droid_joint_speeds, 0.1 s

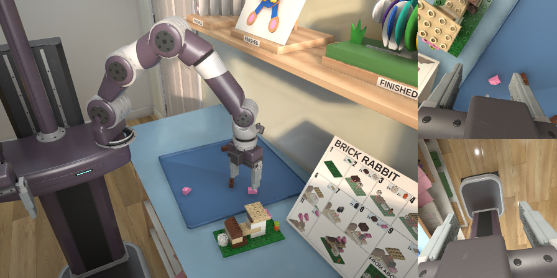R joints -18 -3 19 117 0 47 18, 336 -97 260, 0 0 -100, 0 -100 0, 94. L joints 49 33 16 95 0 36 -122, 333 507 134, 1 1 -100, -95 -31 -1, 74. Torso joints 678. Base. Camera 974 114 742, -78 34 -52, 43 90 -5

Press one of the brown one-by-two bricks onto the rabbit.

[0.00, 0.00, 0.00, 0.00, 0.00, 0.00, 0.00, 0.00, 0.45, -0.05, 0.22, 0.25, 0.00, -0.40, 0.53, 0.63, 0.000, 0.000, 0.000, 0.00]
